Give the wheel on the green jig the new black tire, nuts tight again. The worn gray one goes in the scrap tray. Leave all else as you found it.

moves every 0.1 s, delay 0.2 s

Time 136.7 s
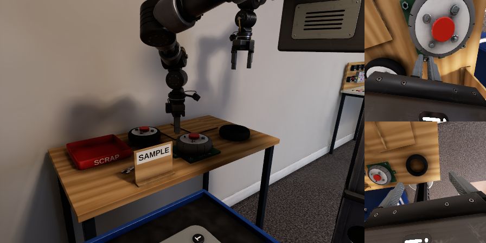C518 R572523536500600500576500564110e622430560 L495584475500600500512500401012e483484423

L488517502500515500500
L492531501500510500500
L496537500500505500500
L498534500
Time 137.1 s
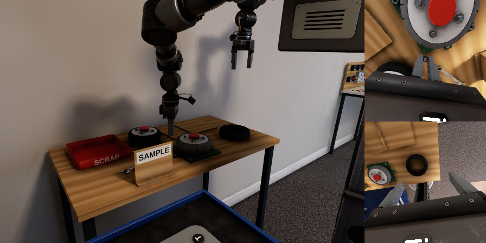C518 R572523536500600500576500564110e622430560 L489588476500600500489500401012e485484425

L500524500
L501515500501500500500
L500506500
hold
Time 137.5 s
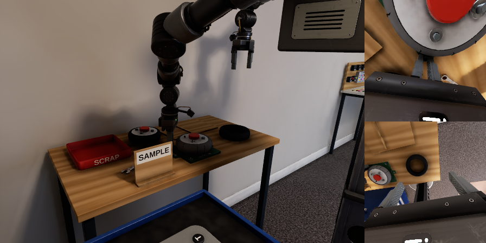C518 R572523536500600500576500564110e622430560 L489599476500600499486500401012e491492428

hold
hold
L500500499500500500510
L500500499500500500509
hold
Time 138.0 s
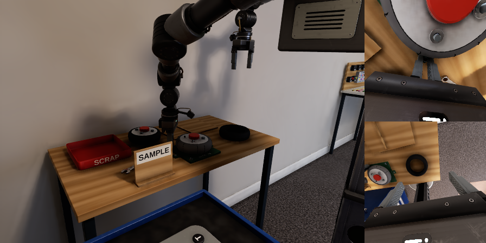C518 R572523536500600500576500564110e622430560 L489601476500600500486500401012e491493428

hold
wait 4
L500489500
L500476500e487480498
L499459501
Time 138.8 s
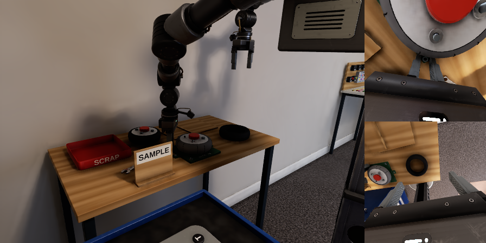C518 R572523536500600500576500564110e622430560 L489601476500600500486500401021e491493427

L503452499500501500500
L518460497500506500500
L537475494499512500500
L552490493499517500500
